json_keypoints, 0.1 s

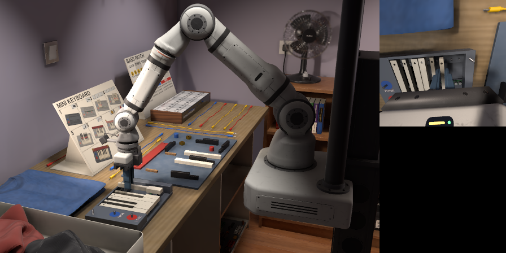R 558 141 56, 0 0 -100, 0 -100 0, 9. Base. Camera -66 1389 718, 30 -90 -32, -95 -32 0
{"arm": {"points": [557.4, 140.8, 175.8, 557.6, 155.4, 55.8, 557.7, 126.8, 55.7]}, "base": [0.0, 0.0, 0.000]}

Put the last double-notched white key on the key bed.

{"arm": {"points": [557.7, 140.8, 171.5, 557.8, 151.1, 51.5, 557.8, 131.1, 51.5]}, "base": [0.2, 0.0, 0.000]}
